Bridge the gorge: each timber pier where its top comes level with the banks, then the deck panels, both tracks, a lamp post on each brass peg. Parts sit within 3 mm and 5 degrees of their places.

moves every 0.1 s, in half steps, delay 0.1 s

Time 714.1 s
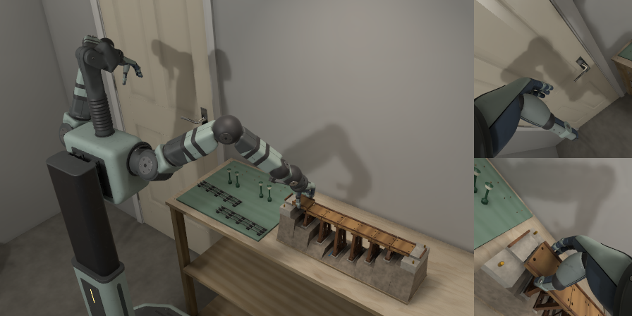C532 R544769604501600500565499576053t512506604i521572605m505572605r491537547e480674572 L370698749499600500440499420080t513510603i518411604m503411605r489410602e358643665

hold
hold
hold
Rt502516499i499493500
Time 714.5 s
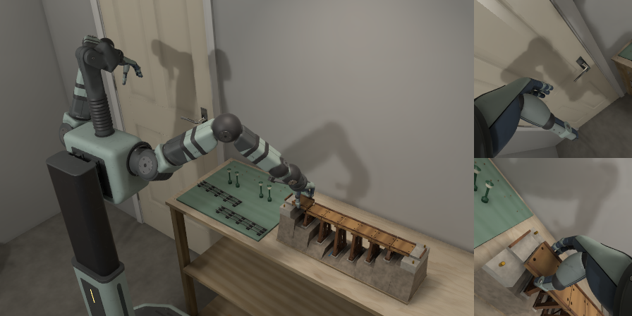C532 R544769604502600499565500576053t512506604i521572605m505572605r491537547e479673573 L370698750499600500440499420080t513510603i518411604m503411605r489410602e358643665

hold
hold
hold
hold
hold
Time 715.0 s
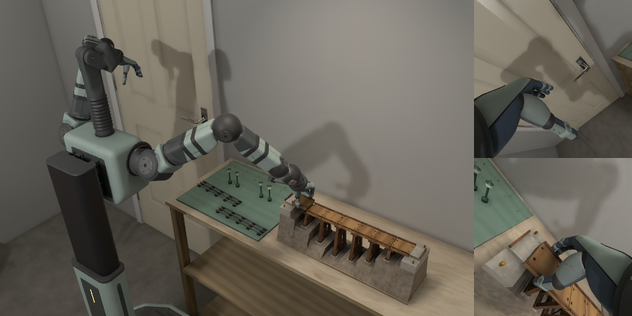C532 R544769604502600499565500576053t513506604i520572605m505572605r491537547e479673573 L370698750499600500440499420080t513510603i518411604m503411605r489410602e358643665

R498498500
R498500502498500498500
R498504500
R496508501
R496510499
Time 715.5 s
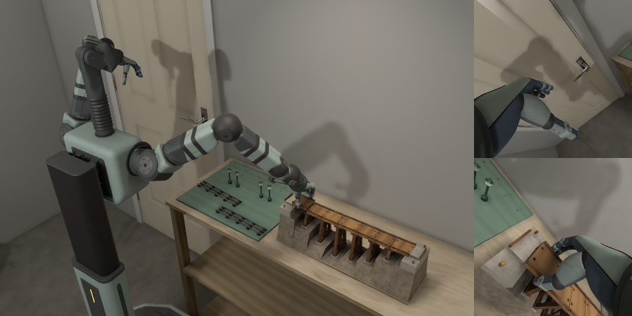C532 R544769604502600498565500576053t513506604i520572605m505572605r491537547e480673573 L370698750499600500440499420080t513510603i518411604m503411605r489410602e358643665

R496510499
R496508499
R498504500
hold
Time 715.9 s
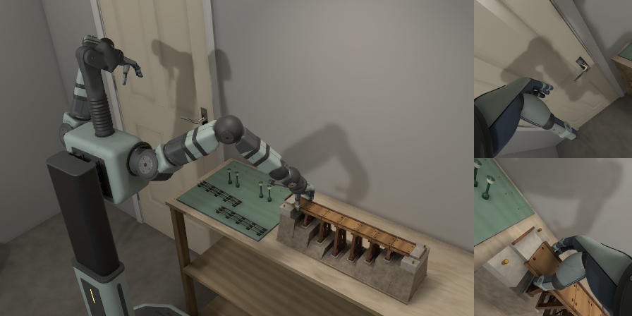C532 R544772604502600498565500576053t513506604i520572605m505572605r491537547e480674573 L370698749499600500440499420080t513510603i518411604m503411605r489410602e358643665

Rt500516498
hold
Rt500511499i500495500m500495499
Rt500503500i500498500m500498500
Rt500500501i500501500m500501500
Rt500499500
Ri500501500m500501500
Rt500499500i500501500m500501500
Rt500497500i500504500m500504500
Rt500494500i500506500m500506500r500499503
